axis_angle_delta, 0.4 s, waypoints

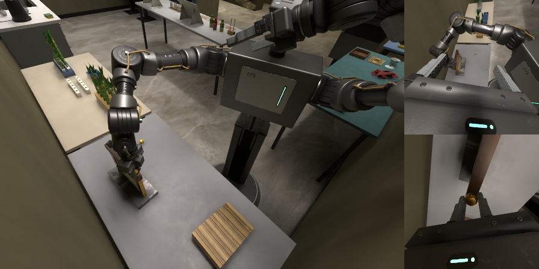R 583 -354 251, 0 -1 -100, -98 -22 0, 27. L 362 -69 751, -10 -82 -57, -88 34 -33, 110. Base. Camera 857 29 944, -63 -25 -74, -42 91 6

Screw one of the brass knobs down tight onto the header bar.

right position: 0.0 0.0 0.0; rotation: 0.01 -0.01 -1.00 52.8; gripper: 2.1
left position: 0.1 0.0 0.0
base: 0.0 0.0 0.0
